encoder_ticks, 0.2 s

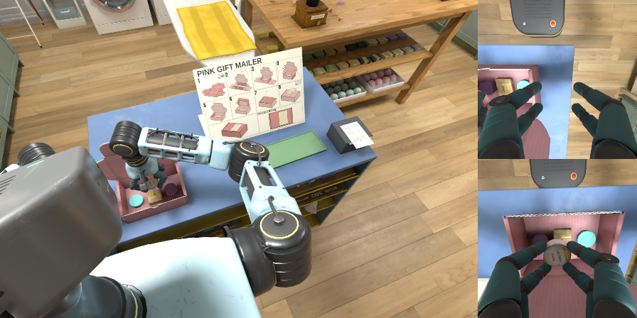R joints 62 15 -69 91 62 -103 -20, 451 -13 907, 0 -1 -100, 2 100 -1, 27, tips 18 -22 130, 19 21 131, -19 16 131, -19 -17 131. L joints 57 45 -61 116 71 -104 -27, 419 160 937, 0 0 -100, 1 100 0, 46, tips 19 31 131, 19 -31 131, -19 -31 131, -19 31 131. Torso joints 710. Base. Camera -8 -121 1627, 52 -21 -83, -35 -94 2
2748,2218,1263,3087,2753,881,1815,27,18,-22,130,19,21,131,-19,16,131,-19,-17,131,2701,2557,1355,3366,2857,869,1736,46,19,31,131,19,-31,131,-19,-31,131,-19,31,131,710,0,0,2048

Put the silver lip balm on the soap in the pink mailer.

2753,2195,1258,3072,2750,885,1806,12,18,-14,128,20,7,127,-18,4,126,-18,-4,126,2701,2556,1355,3366,2857,869,1737,46,19,31,131,19,-32,131,-19,-31,131,-19,31,131,710,0,0,2048
